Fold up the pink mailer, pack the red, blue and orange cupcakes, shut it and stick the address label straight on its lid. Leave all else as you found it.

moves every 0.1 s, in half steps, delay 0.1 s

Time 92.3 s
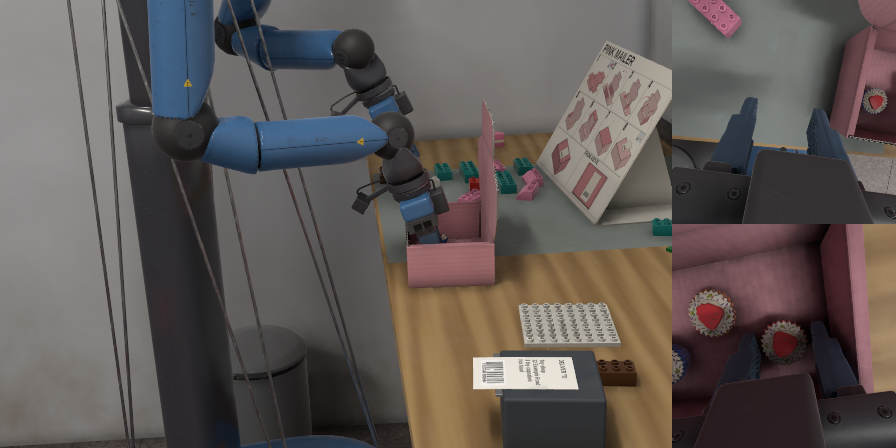C519 R534647620531595499495500400048e440579600 L529621684542591498495500400048e447563741

R488464501
R481446501 L500500500
R478434501
R476428500
R477426502
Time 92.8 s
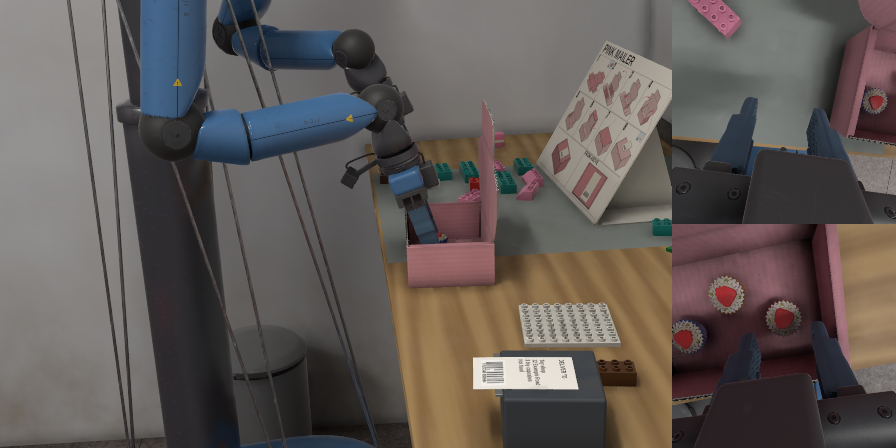C519 R530634621532595499495501400048e436578598 L529621684542591498495500400048e447563741

R478434501
R483446500
R490468500
R497490500
hold
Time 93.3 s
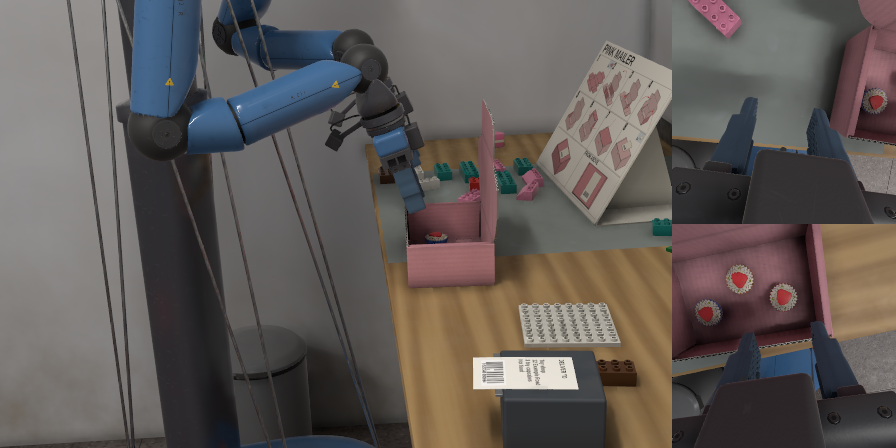C519 R525620621531595499495501400048e432577597 L529621684542591498495500400048e447563741

hold
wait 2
B498497503
B493491509
B488484516
R495498496500500500500 B484478523
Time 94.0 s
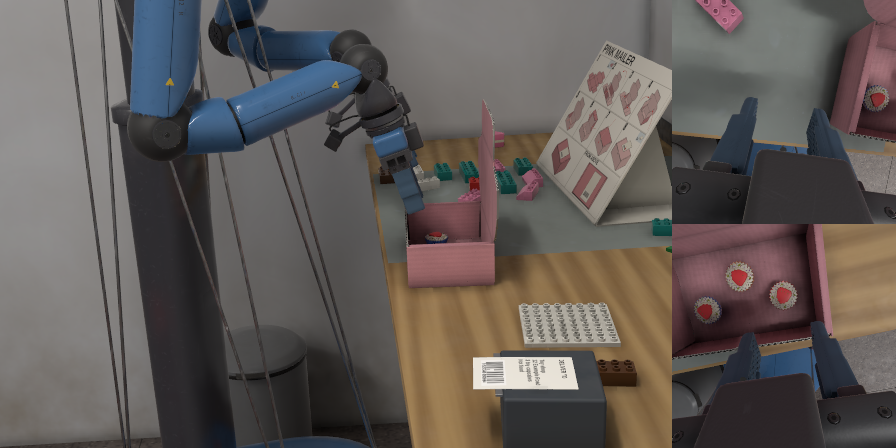C519 R525621621531595499497500400048e431577595 L527621684542591498497500400048e444563740

B480472529
B477468533
B475465536
B474463538
B474462540
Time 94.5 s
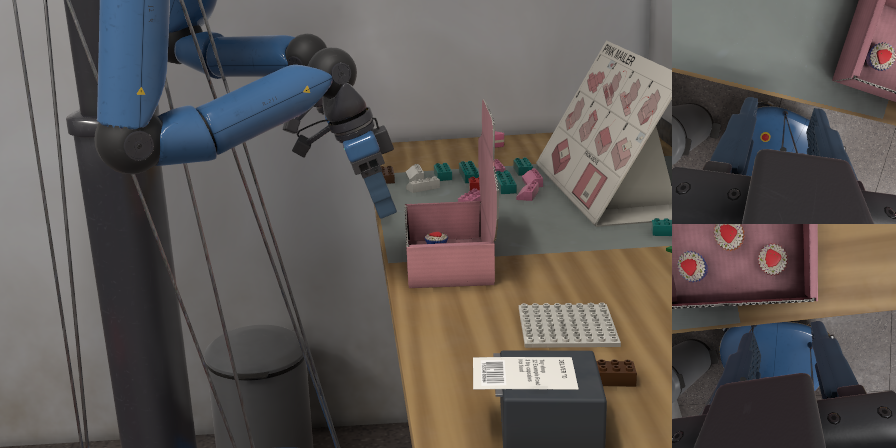C519 R512620617531595503509500400048e424577582 L506621680542591504509500400048e420563727

B474463539
B474464537
B476467535
B479471531
B483476525
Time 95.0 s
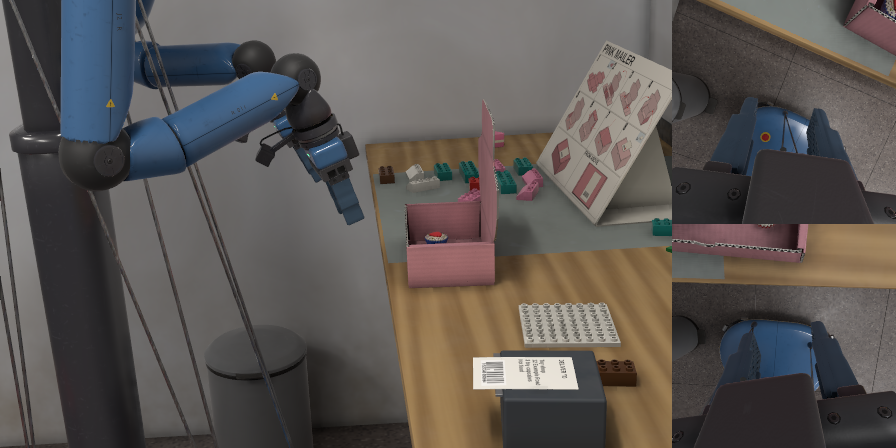C519 R498620611530595508523500403048e416577564 L483621673542590510524500403048e391563707

B487482519
B491488513
hold
hold
hold
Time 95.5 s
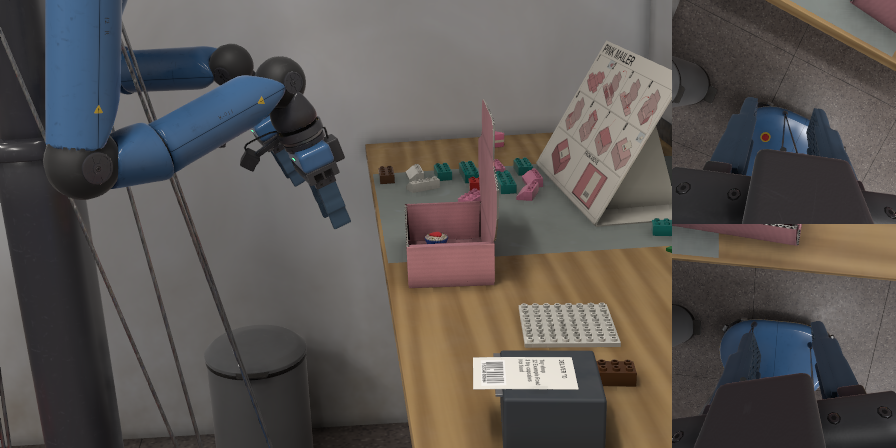C519 R494620609530595509528500404048e414577556 L476621670541590512529500404048e380563697

hold
hold
hold
hold
hold
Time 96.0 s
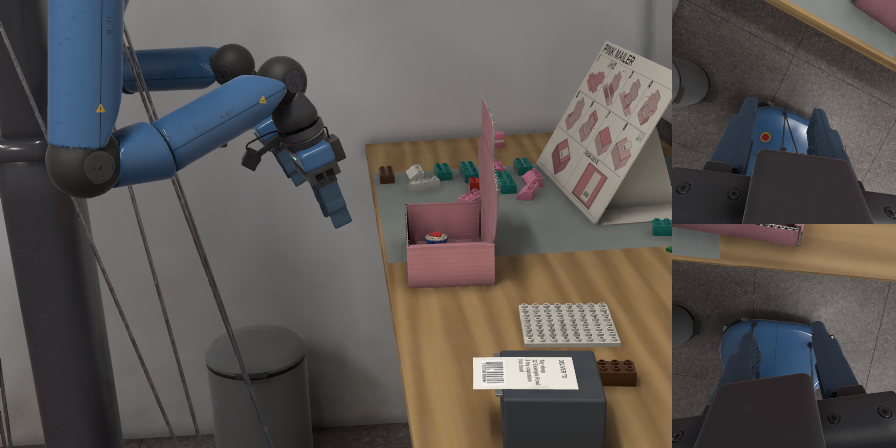C519 R494620609530595509528500404048e414577556 L476621670541591512528500404048e380563697

hold
R518502501509504506464 L517500500498512497500
R539504499519508513500 L535500497495526494500
R556506496529512519500 L551502495493536490500
R568508495534514523500 L561502495492544486500
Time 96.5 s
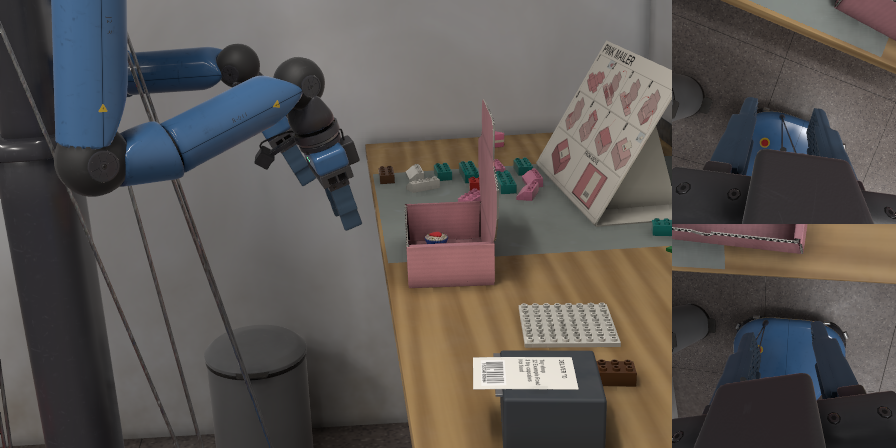C519 R499621609524596517524512404048e416578559 L481621670545589504515497401048e378564691

R574508496536514523500 L569500499492548486500
R578508498536514523500 L571498503492550486500
R578510498535514524500 L572496504491552484500
R572516497535514524500 L580496511490556483500
R562524497531514519500 L591492520489562481500
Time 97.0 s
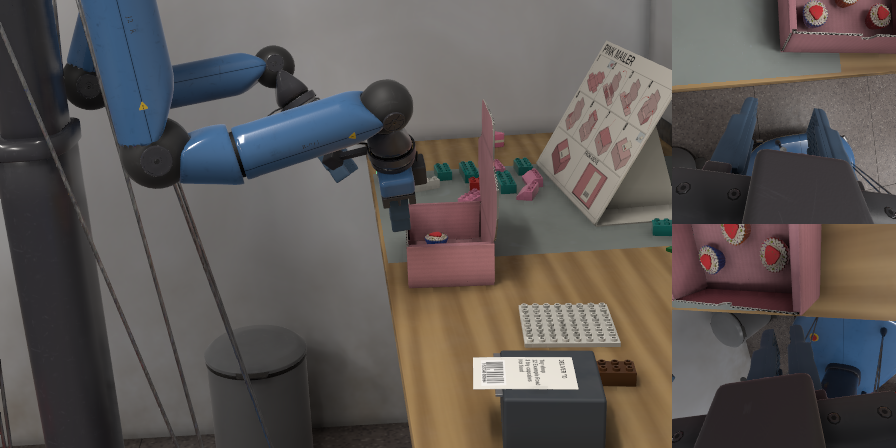C519 R520624608507588548504547412012e435579568 L501621670552582474469490406048e390571668

R538532497518508511500 L596490527489568481500
R513534498 L596488529490568480500
R501522502 L594488531489566478500
L592488532489566481500
L590488529490558483500
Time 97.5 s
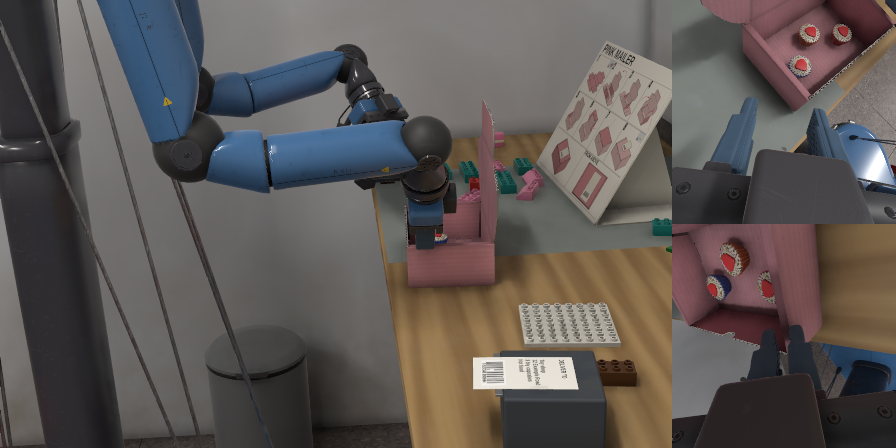C519 R527631608502582557496557418012e446578568 L527618678537567436417493444048e430579677

L588490523491552484500
L589492510495540489500
L595494498498522494500
L595498488500510497500
L589500483
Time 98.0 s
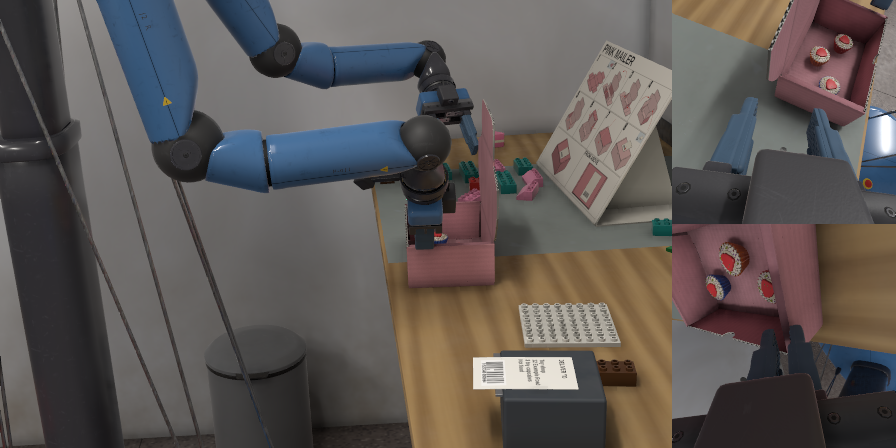C519 R527631608503582557496557418012e446578569 L553616681517560421402500479048e468567694

L575500485
L558502488
L534502493
hold
hold
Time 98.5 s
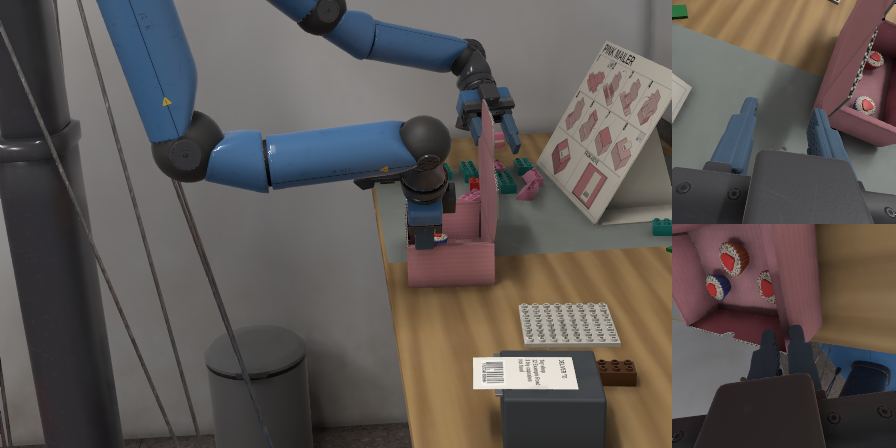C519 R527631608503582557496557418012e446578569 L569616678516560422402500479048e490549698

hold
hold
hold
hold
hold
hold
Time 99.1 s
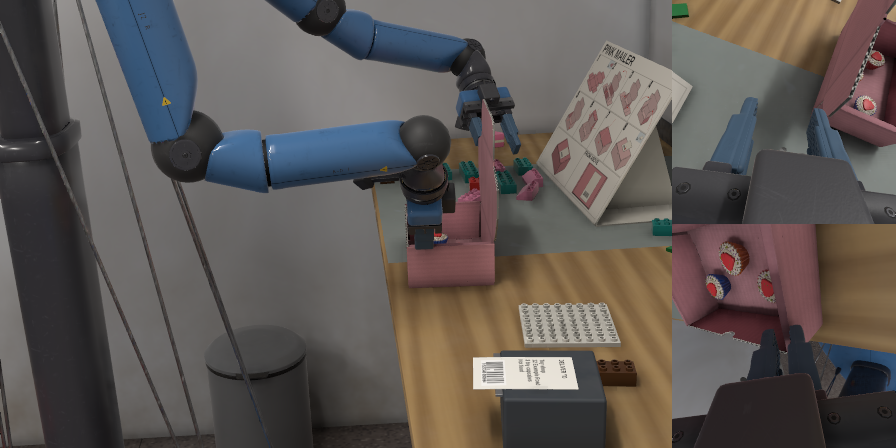C519 R527631608503582557496557418012e446578569 L569616678517560422402500479048e489550698

R499508498 L499500486
R498518497500502500500 L498502474
R496520498 L496500474
R494518499 L488498477
R494518499 L478500484
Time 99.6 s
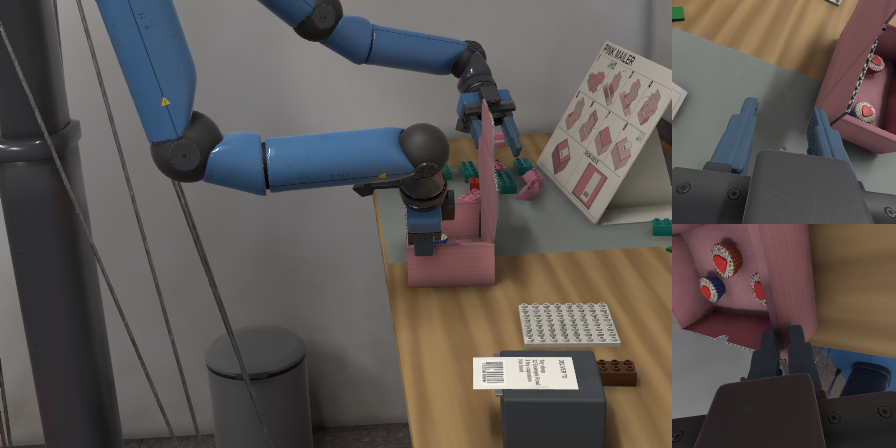C519 R526634608503582557496557418013e445578568 L568616673517560422402500479048e486555695

R492522499 L473500490
L469500491
R493522500 L466502487500504500500
L466504477498508501500
L469506468498510501500
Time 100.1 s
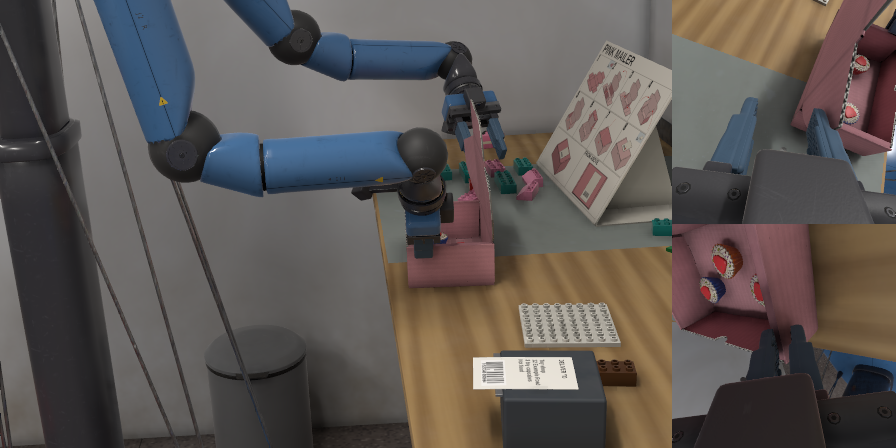C519 R526635607504581559496559419014e445578568 L560616671516561422402501480047e477562692

L476508460498512501500
L482508454500516500500
R493520500497498502500 L492508451500516500500
R493520500 L499508454500516500489
L503508460500512500500
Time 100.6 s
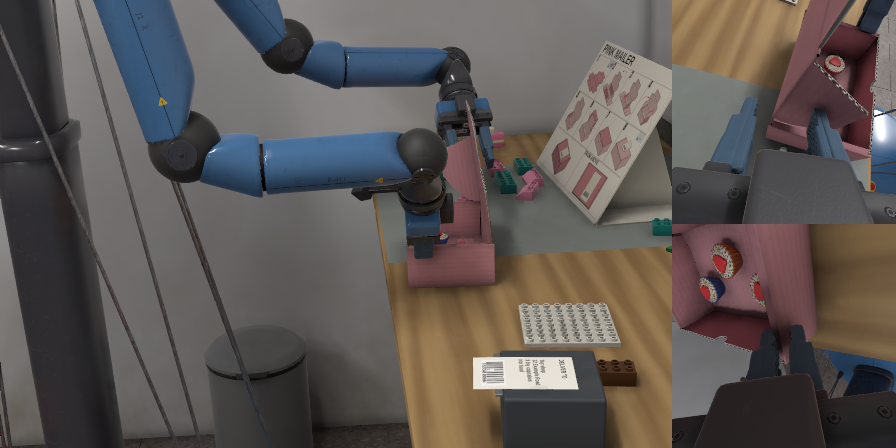C519 R526635607504581559496559419014e445578568 L554618660505560420400500494048e476564687

L507506465500510500474
L507504473500508500500
L506502478500506500466
L504504482
L505506484498504501500
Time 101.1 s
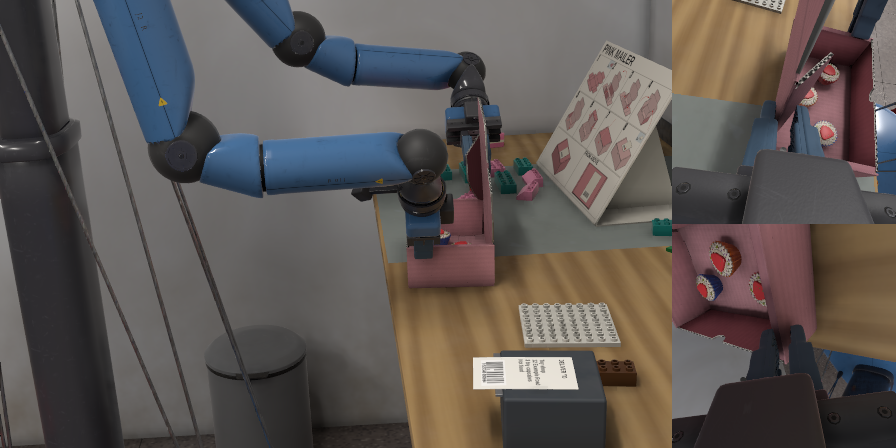C519 R526635607504581559496559419014e445578568 L555619652499560420400501502009e480561685

L505508484
L505506484
hold
L501508487
L499508488500496503500
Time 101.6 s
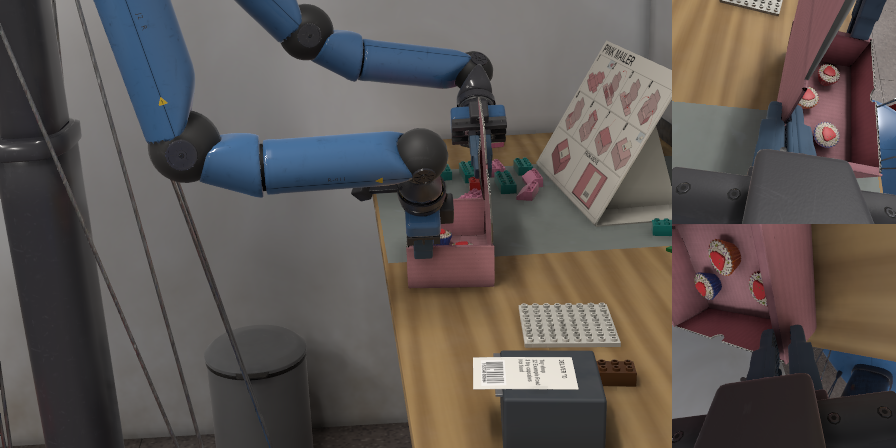C519 R526635607504581559496559419013e445578568 L556618651496560420400501506006e484558685

hold
L502502499500500500500
hold
hold
hold
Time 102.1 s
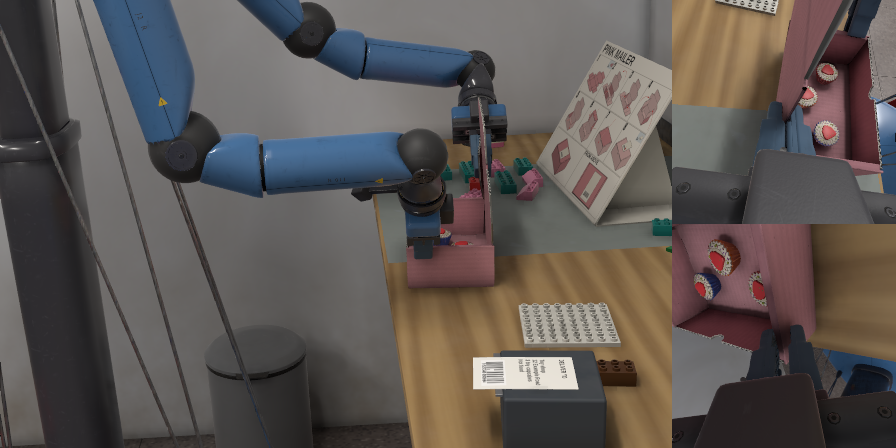C519 R526635607504581559496559419014e445578568 L556618651495561421400502508006e485557685

hold
L503502500500500500500
hold
hold
hold
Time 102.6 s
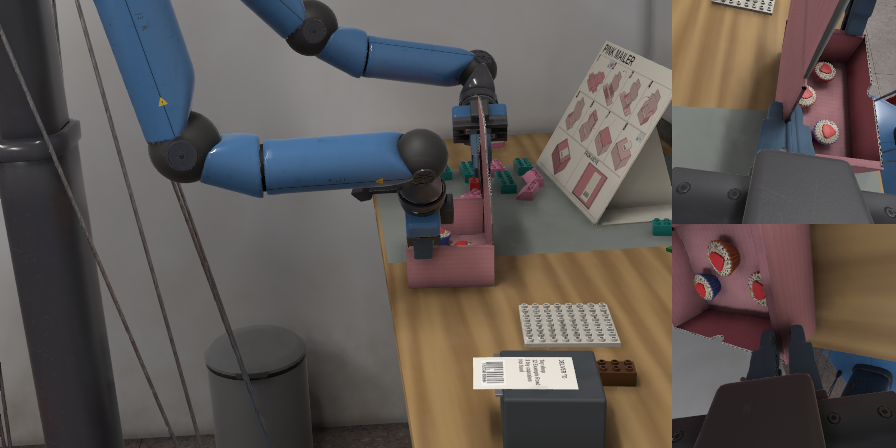C519 R526635607504581559496559419013e445578568 L556618651493561421401502510005e486557685

L503502500500500500500
hold
hold
hold
L503502500500496500540
L503502500500496500540
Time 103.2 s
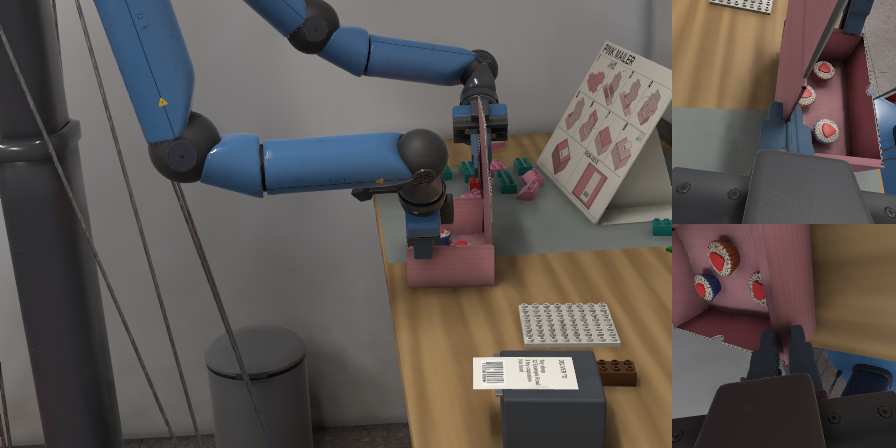C519 R526635607504581559496559419013e445578568 L556618651492561421401502512005e487556685

L503502500500498500540
L504502499500498500540
L504502499500496500539
R494520502
hold
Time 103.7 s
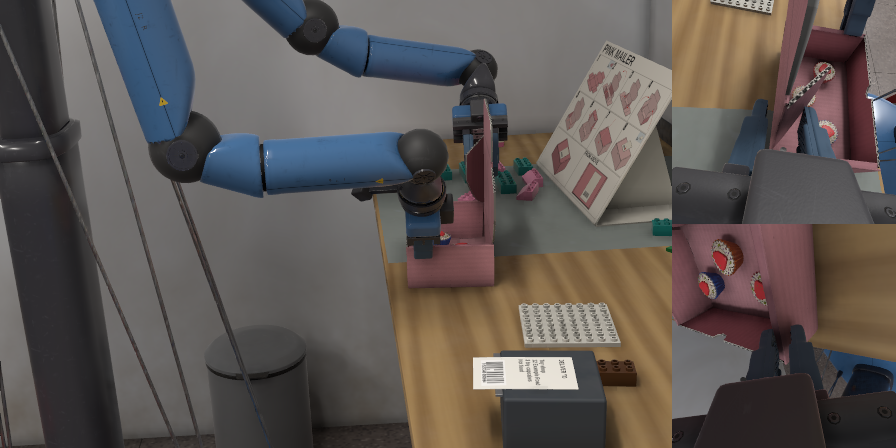C519 R526635607504581559496559419014e445578568 L556618651493561421401502511037e486557685

hold
hold
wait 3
L503502498
L506502498
hold
